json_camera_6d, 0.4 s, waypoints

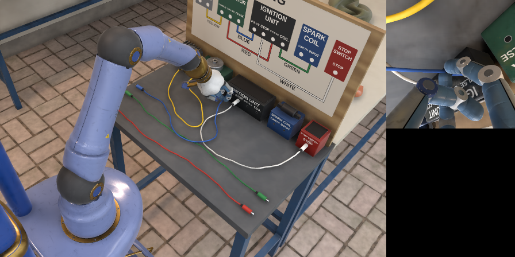R 108 -108 1300, 49 39 78, 51 -85 11, 15, tips 0 28 100, 10 -5 143, -7 -4 143. Base. Camera 910, 5 -68 -73
{"arm": {"position": [0.108, -0.108, 1.300], "rotation": [-0.706, -0.347, 0.618, 0.513, -0.852, 0.108], "gripper": 0.015, "thumb": [0.000, 0.028, 0.100], "index": [0.010, -0.005, 0.143], "middle": [-0.007, -0.004, 0.143]}, "base": [0.000, 0.000, 0.000]}

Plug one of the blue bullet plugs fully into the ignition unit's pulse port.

{"arm": {"position": [0.106, -0.106, 1.301], "rotation": [-0.706, -0.348, 0.616, 0.510, -0.854, 0.102], "gripper": 0.011, "thumb": [0.000, 0.027, 0.100], "index": [0.001, 0.005, 0.143], "middle": [0.004, 0.005, 0.141]}, "base": [0.000, 0.000, 0.000]}
